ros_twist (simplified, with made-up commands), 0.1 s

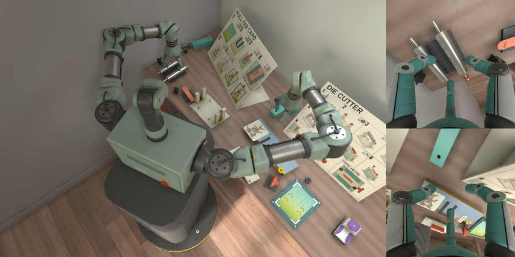R 497 -367 130, 0 0 -100, -51 -86 0, 66, tips 0 -41 146, 36 21 147, -35 20 147. L 586 275 86, 0 0 -100, -40 -92 1, 66, tips 0 41 147, 36 -21 147, -35 -21 146. Base. Camera -246 -273 1110, 43 23 -87, 45 -89 -1

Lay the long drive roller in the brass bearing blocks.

right_twist: {linear: {x: 0.000, y: 0.000, z: 0.000}, angular: {x: 0.00, y: 0.00, z: 0.00}}
right_gripper: {position: 0.066}
right_thumb: {thumb_x: 0.000, thumb_y: 0.000, thumb_z: 0.000}
right_index: {index_x: 0.000, index_y: 0.000, index_z: 0.000}
right_middle: {middle_x: 0.000, middle_y: 0.000, middle_z: 0.000}
left_twist: {linear: {x: 0.002, y: -0.004, z: -0.116}, angular: {x: 0.00, y: 0.00, z: 0.00}}
left_gripper: {position: 0.067}
left_thumb: {thumb_x: 0.000, thumb_y: 0.000, thumb_z: 0.000}
left_index: {index_x: 0.000, index_y: 0.000, index_z: 0.000}
left_middle: {middle_x: 0.000, middle_y: 0.000, middle_z: 0.000}
cmd_vel: {linear: {x: 0.000, y: 0.000}, angular: {z: 0.00}}
